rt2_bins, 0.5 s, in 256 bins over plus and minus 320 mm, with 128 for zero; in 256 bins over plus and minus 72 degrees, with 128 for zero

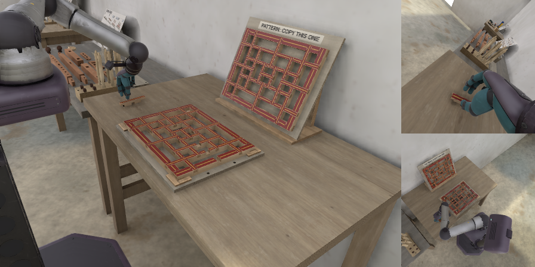R 427 258 870, 0 4 -100, -2 100 4, 22, tips 15 28 124, 24 65 125, 6 65 125, -10 40 66, -22 39 59. Base. Camera -8 -886 1377, 51 70 -50, 82 -57 3

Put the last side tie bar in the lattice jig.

0 129 127 119 128 128 135 195 128 128 128 128 128 128 128 128 128 128 128 128 128 128 128 128 128 128
